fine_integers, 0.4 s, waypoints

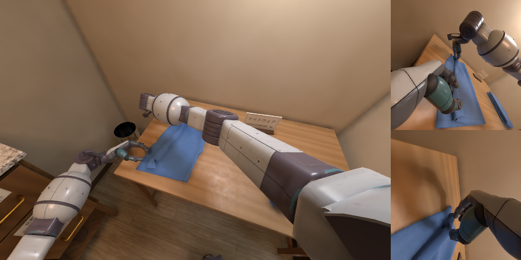R 849 -125 62, -33 -68 -65, 92 -39 -6, 34, tips 21 31 153, 30 85 155, 6 85 154. L 609 138 59, -50 -84 -19, -86 49 11, 34, tips 21 -31 153, 30 -85 155, 6 -85 155. Base. Head -16 50. Camera 159 -21 712, 62 -18 -76, -27 -96 0
84875,-12465,6201,20924,14305,-10111,3424,2124,3074,15300,2966,8531,15458,580,8546,15431,60863,13839,5857,9833,-15244,6604,3374,2120,-3099,15328,2991,-8496,15466,576,-8530,15454,0,0,0,-2765,8641

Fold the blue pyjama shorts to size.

86017,-10527,7446,21228,14459,-9676,4029,2124,2684,15297,2969,8895,15461,577,8912,15434,62613,16697,6871,9829,-15250,6601,3996,2107,-2704,15324,2995,-8863,15468,572,-8902,15457,1,4,-2,-2765,8641
